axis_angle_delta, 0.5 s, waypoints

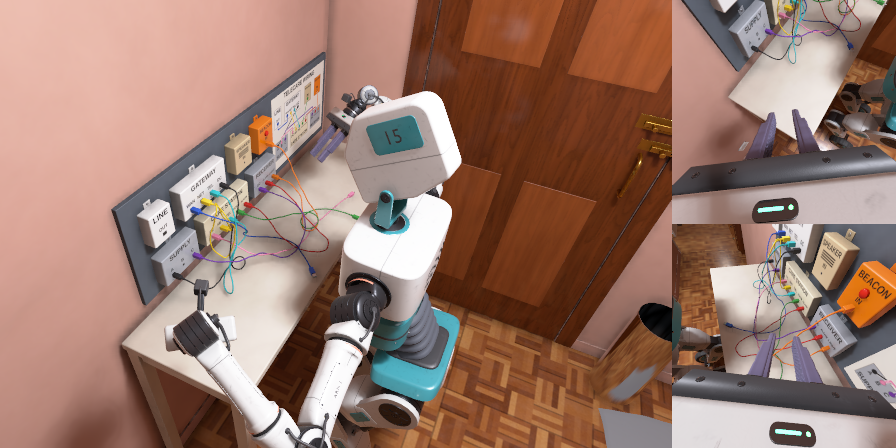R 431 -316 258, 34 69 -64, 89 -45 0, 31. L 330 419 234, 38 -45 -81, -77 -64 0, 31. Base. Camera -147 877 1117, 29 -70 -66, -90 -43 6

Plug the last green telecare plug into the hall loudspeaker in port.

right position: -5.7 -1.6 -5.1; rotation: -0.05 0.01 1.00 34.2
base: 0.0 0.0 0.0
